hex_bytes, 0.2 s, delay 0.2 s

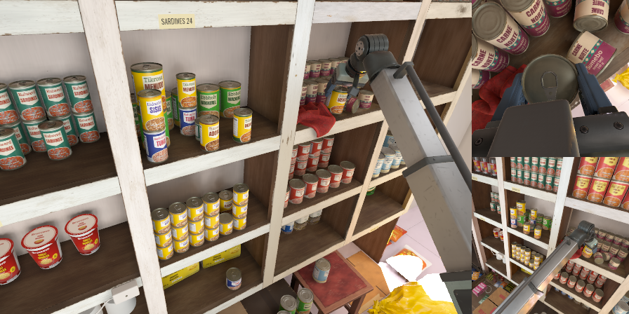R 361 305 950, -6 79 62, 100 9 -1, 64. Camera 1635, 1 52 86, 100 -3 0

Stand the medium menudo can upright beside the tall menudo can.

800800800800800800751
